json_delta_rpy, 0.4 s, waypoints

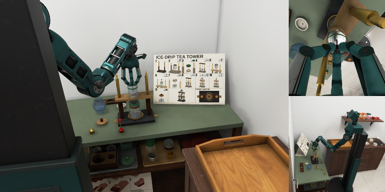R 471 -283 223, 0 -2 -100, -100 -2 0, 8, tips 0 -12 152, 11 6 152, -11 6 152. Base. Camera -653 -285 743, 88 -4 -47, -9 -99 -7

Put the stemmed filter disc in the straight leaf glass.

{"arm": {"position": {"x": -0.4, "y": 0.0, "z": -2.3}, "rotation": {"roll": -0.1, "pitch": -0.1, "yaw": 0.0}, "grip": 0.00, "thumb": {"thumb_x": 0.0, "thumb_y": 1.5, "thumb_z": -1.0}, "index": {"index_x": -3.0, "index_y": -1.5, "index_z": -1.5}, "middle": {"middle_x": 3.0, "middle_y": -1.5, "middle_z": -1.5}}, "base": {"forward": 0.1, "left": 0.0, "turn_left": 0.0}}
